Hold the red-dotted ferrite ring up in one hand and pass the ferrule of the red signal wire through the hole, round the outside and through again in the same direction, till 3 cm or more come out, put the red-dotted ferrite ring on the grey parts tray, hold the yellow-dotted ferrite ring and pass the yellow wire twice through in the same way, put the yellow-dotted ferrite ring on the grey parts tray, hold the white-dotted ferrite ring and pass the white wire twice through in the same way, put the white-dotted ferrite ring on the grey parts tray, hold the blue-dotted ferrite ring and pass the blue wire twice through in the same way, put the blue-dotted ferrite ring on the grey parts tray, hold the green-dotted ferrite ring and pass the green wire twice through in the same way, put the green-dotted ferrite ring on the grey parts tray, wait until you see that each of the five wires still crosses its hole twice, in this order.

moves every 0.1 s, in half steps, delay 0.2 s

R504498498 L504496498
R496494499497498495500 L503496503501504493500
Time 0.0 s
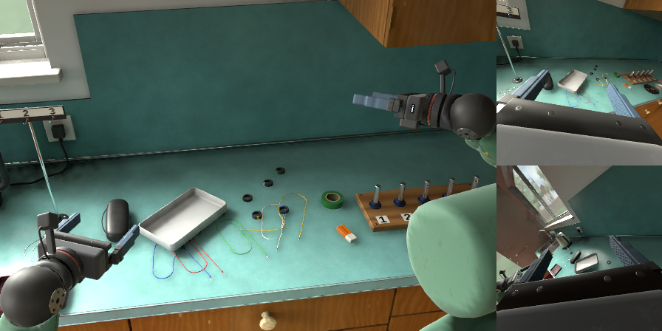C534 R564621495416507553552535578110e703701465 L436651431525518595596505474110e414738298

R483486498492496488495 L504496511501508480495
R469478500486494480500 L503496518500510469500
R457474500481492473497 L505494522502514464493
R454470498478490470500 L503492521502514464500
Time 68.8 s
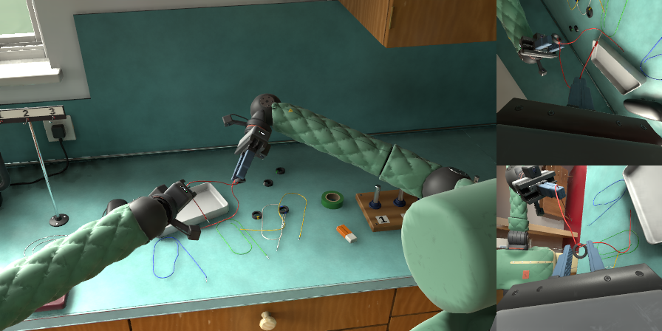C534 R494682506464545419461572557028e623682491 L467676489528541587431571489000e382642336

R493498471507500514500 L524454539478490507500e525434585
R492498475507498514500 L527464533479490509500e526444580
R490498478508498515500 L528474529484490510500e524454573
R489498480510498513500 L526482525485488511500
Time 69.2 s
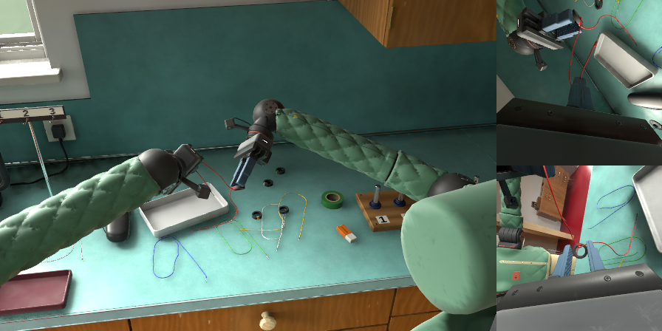C534 R493683500460546420455565560028e627686491 L470664497520554582430566474000e385629350

R490498481508500512500 L525488524488486514500
R498498487503500508500 L529492528490484518500
R504500495 L533498529493484520500
R507500501 L530502520499488526500
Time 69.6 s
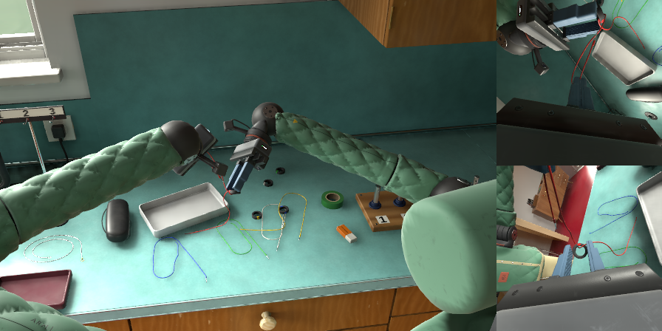C534 R491683496457547423448557563028e627689490 L474661503510564576428557461000e390620363

L519506508508490531500e530478557
L510506498514492533500e523484544
R503496497 L508506494515494529500e518492537
L505502494513496522500
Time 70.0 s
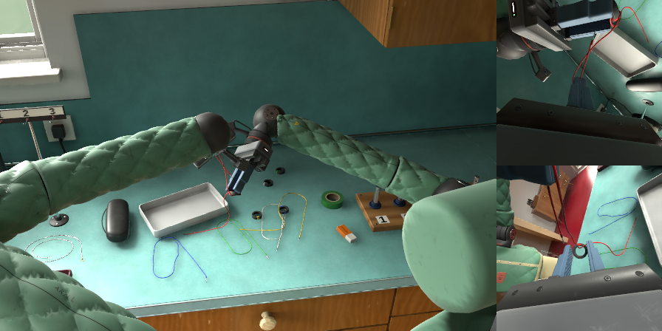C534 R491684496456546423447556563028e628690490 L479662508491564576423544454000e397613375

R503498500 L505502497508498515500
L504498498503498508500
hold
hold
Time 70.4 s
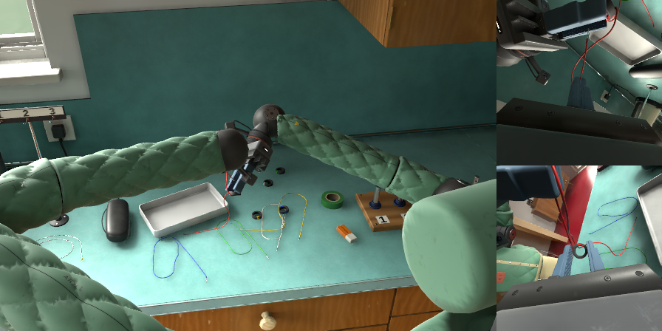C534 R491684496456546423447556564028e628690490 L480663507479555581418535455000e399611379

hold
hold
hold
L501498498
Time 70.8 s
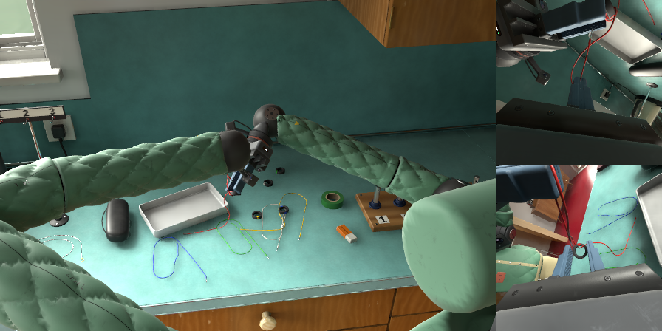C534 R491684496456546423447556564028e628690490 L480663507478555581418534455000e399611380

hold
R503496497
hold
hold
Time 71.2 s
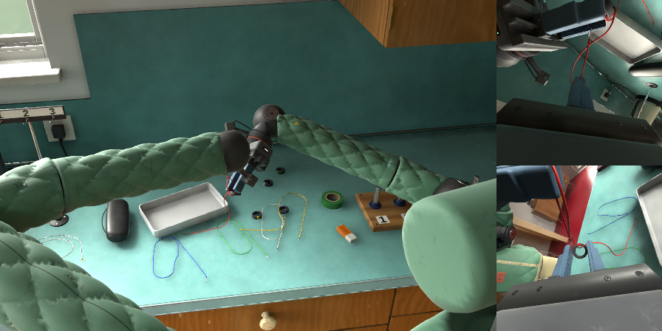C534 R491684496456546423447556564028e628690490 L480663507478555581418534455000e399611380

hold
L504506495
L504514493
L503518490
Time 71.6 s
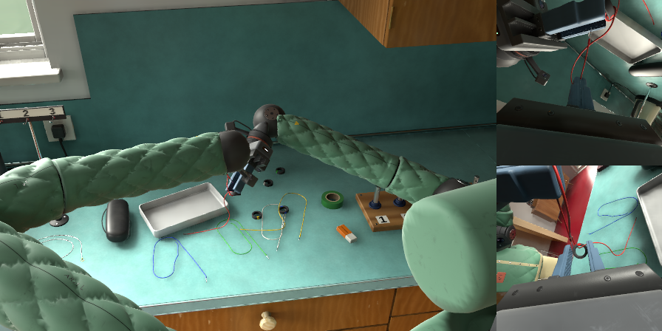C534 R491684496456546423447556564028e628690490 L480663507478555581418534455000e399611380

L505516491
L504510495
L503502497
hold
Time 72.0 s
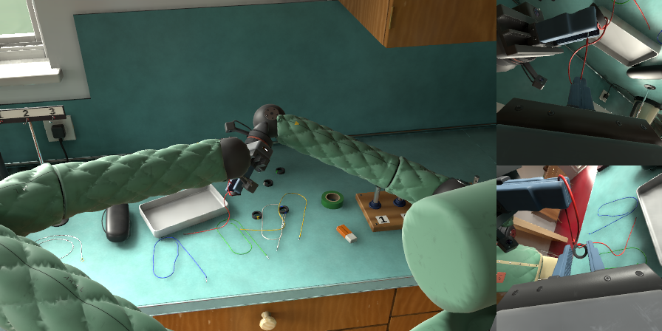C534 R491684496456546423447556564028e628690490 L480666506478555581418534455000e399613380

hold
hold
hold
L497504500
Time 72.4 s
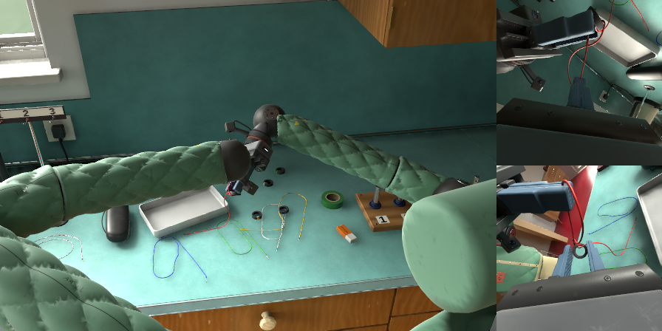C534 R491684496456546423447556564028e628690490 L480668506478555581418534455000e398614380

L492512501e500510506
L492510501
hold
hold
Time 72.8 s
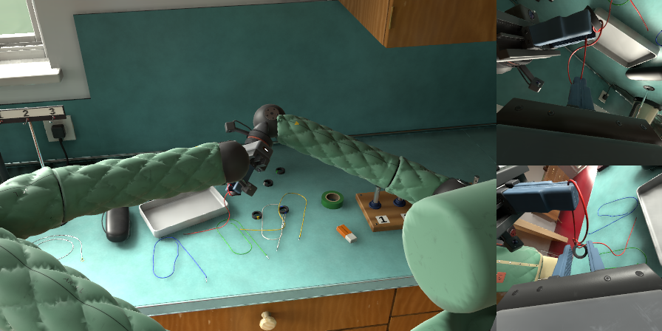C534 R491684496456546423447556564028e628690490 L479669506478555581418534455000e398614380

hold
hold
hold
L507506498
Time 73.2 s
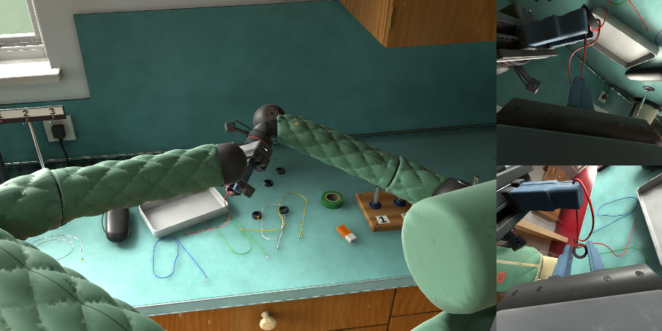C534 R491684496456546423447556564028e628690490 L478669506478555581418534455000e398614379

L508514497
L510518495
L508514497
L507508498
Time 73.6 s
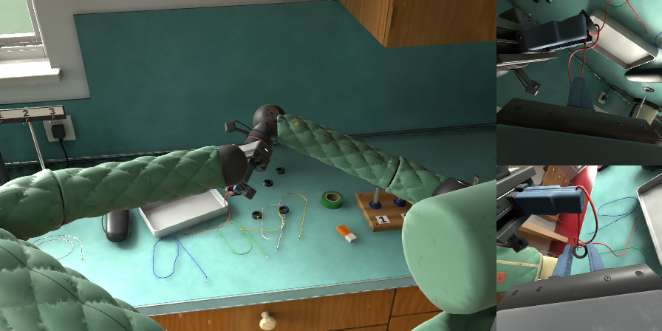C534 R491684496456546423447556564028e628690490 L479671506478555581418534455000e398615380

hold
hold
hold
L509506492505500497500
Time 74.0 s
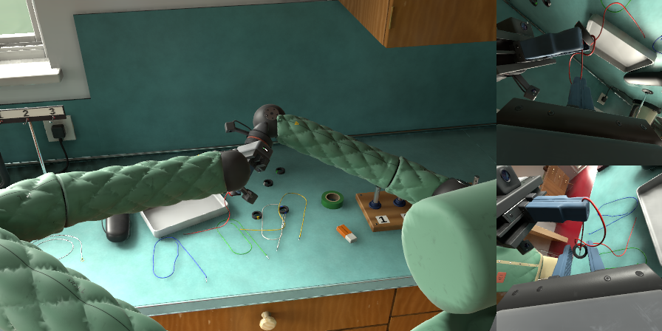C534 R491684496456546423447556564028e628690490 L480674506478555581418534455000e398616381

L517516486509500492500
L525522477514500483500e490538502
L529522475518500479500
L530522478520500477500
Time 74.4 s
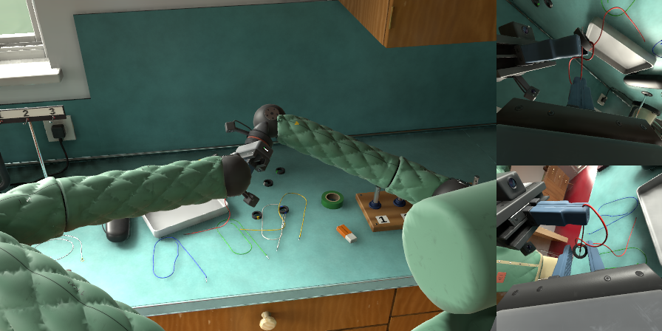C534 R491684496456546423447556564028e628690490 L481676505480553583419538456000e397619381

L526520482517500480500
L516510490512500489500
L508502497
hold
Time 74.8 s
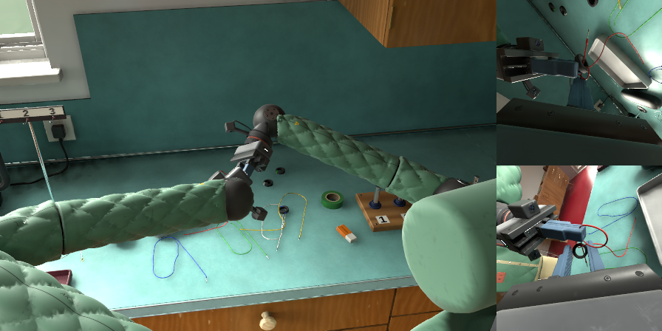C534 R491684496456546423447556564028e628690490 L486680500487545588426555461000e394628379

hold
hold
hold
hold
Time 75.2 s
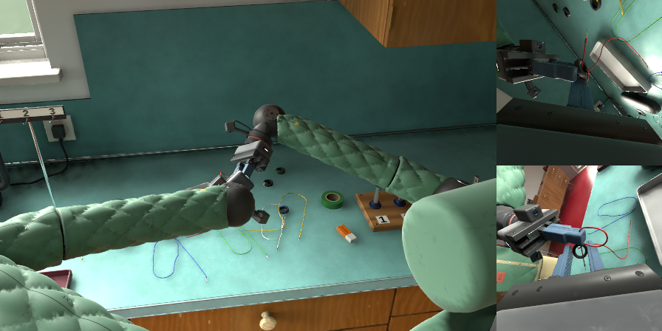C534 R491684496456546423447556564028e628689490 L487681500487543589427557462000e394630379

hold
hold
hold
hold
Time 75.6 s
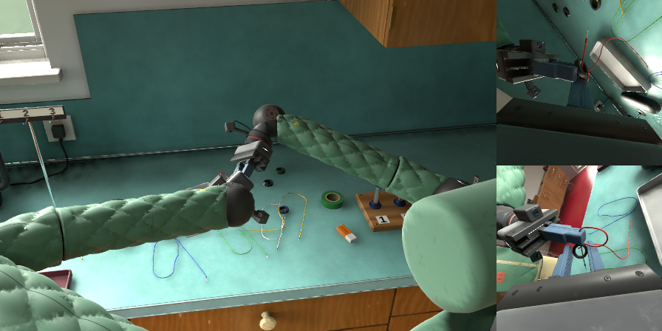C534 R491684496456546423447556564028e628689490 L487681500487543589427557462000e394630379

hold
hold
hold
L504498498500500500510
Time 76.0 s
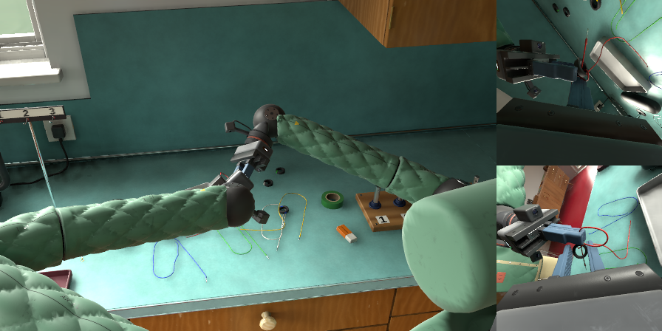C534 R491684496456546423447556564028e628689490 L487681500487543589427557462000e394630379

hold
hold
L501496498
L503494497
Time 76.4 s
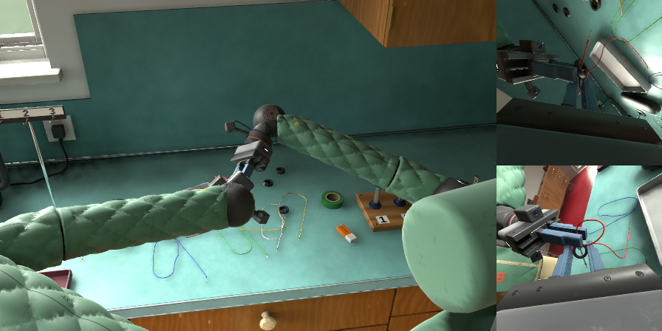C534 R491684496456546423447556564028e628689490 L487681500487543589427557462010e394630380

L503490487
L505484475e498496493
L507476458e494490482
L513472448497500500506e496486480
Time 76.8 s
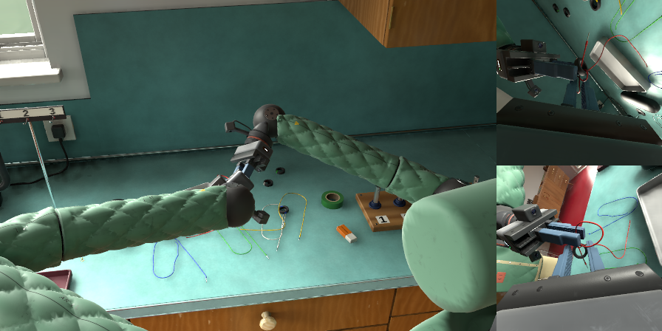C534 R491684496456546423447556563028e628689490 L487680499487543589427557462010e394630379

L530488447489502504500e504484501
L545508454481502507513e518474528
L556526466474502509500
L556532474471502509503
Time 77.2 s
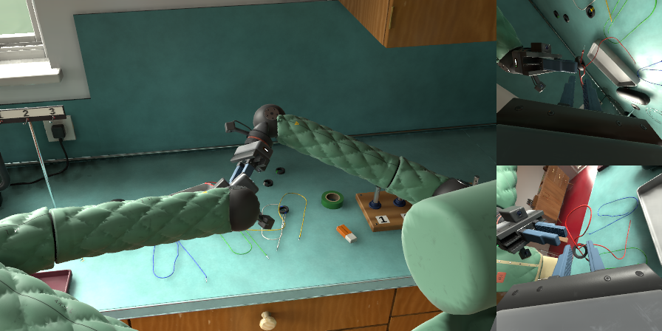C534 R491683496456546423447556564028e628690490 L491677489487547587426554461023e393626375

L548528481475502508500
L534520485479502506500
L518508489
hold
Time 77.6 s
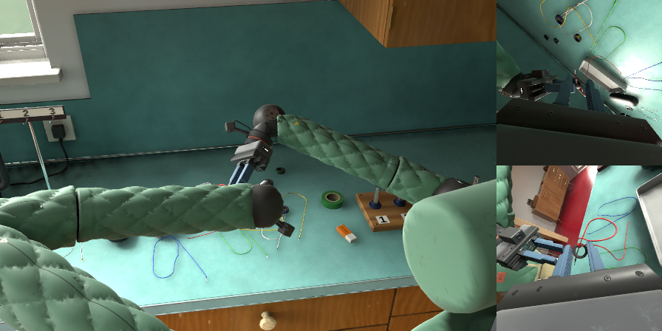C534 R491684496456546423447556563028e628690490 L500684484485561578422541453026e399620385

hold
hold
R503498500
hold
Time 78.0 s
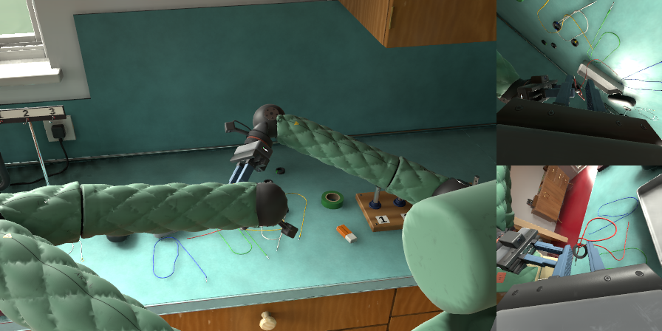C534 R491684496456546423447556564028e628690490 L501684483485563576422540452026e401619387

L504498501
R503496497 L504498501
hold
hold
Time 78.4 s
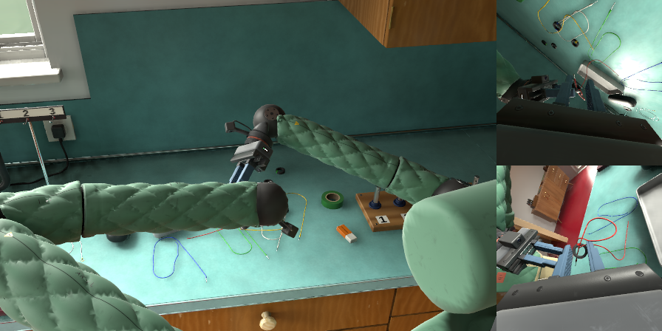C534 R491684496456546423447556564028e628690490 L502685484485563576422539452026e401619388

L502496507501494490500
L498496517500486479500e496520505
L496498523501480472500e498520506
L495500525502478470497
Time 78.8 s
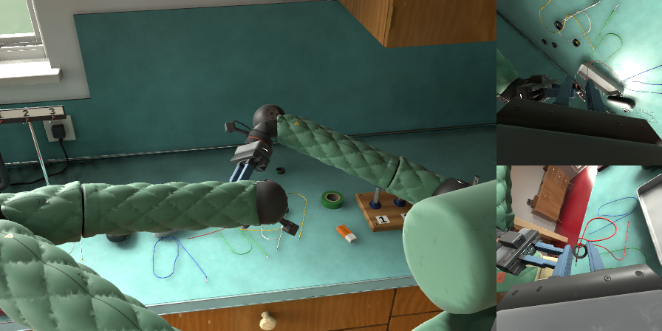C534 R491684496456546423447556564028e628690490 L502685485486564576425543450026e401619388

L494508532502480473500
L493516539503484479500
L496522539503492487500
L498522530501498496500e504522520
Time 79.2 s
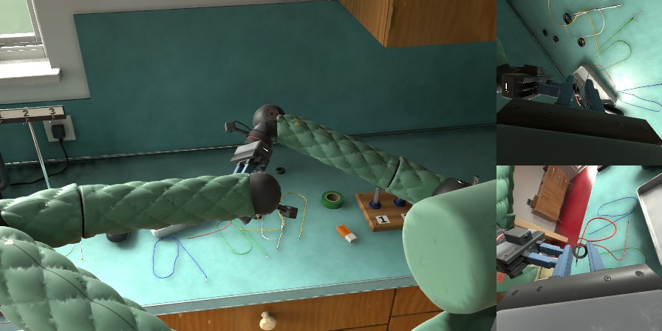C534 R491684496456546423447556564028e628690490 L500686491488566574443556440023e400624388

L500512516e504512514
L503502503e505504510
hold
L504496498500500500477
